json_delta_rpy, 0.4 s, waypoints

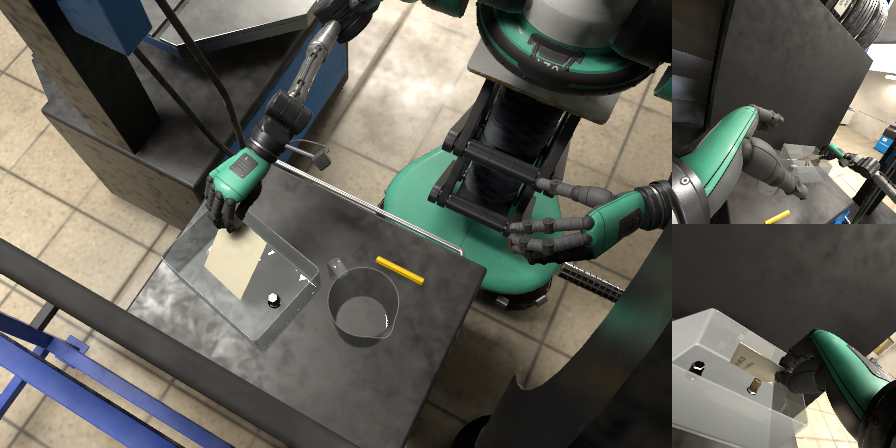R 578 -369 882, 50 -7 -87, 84 -20 50, 0, tips 15 42 125, 19 52 125, 3 53 125, -12 44 119, -27 51 109. L 418 67 1097, 8 -92 -39, -93 7 -36, 96, tips 15 12 123, 21 -106 124, 4 -106 125, -13 -107 122, -28 -104 102. Camera 830 8 1826, -33 -21 -92, -48 88 -3

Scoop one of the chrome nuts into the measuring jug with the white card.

{"right": {"position": {"x": 11.3, "y": -1.5, "z": 9.2}, "rotation": {"roll": -1.0, "pitch": -6.6, "yaw": -0.2}, "thumb": {"thumb_x": 1.3, "thumb_y": 26.1, "thumb_z": -13.0}, "index": {"index_x": 0.9, "index_y": -15.4, "index_z": -7.2}, "middle": {"middle_x": 1.1, "middle_y": -7.0, "middle_z": -4.1}, "ring": {"ring_x": -0.1, "ring_y": 2.5, "ring_z": 1.1}, "little": {"little_x": 0.1, "little_y": 0.8, "little_z": 0.0}}, "left": {"position": {"x": -0.1, "y": 0.1, "z": 0.1}}}
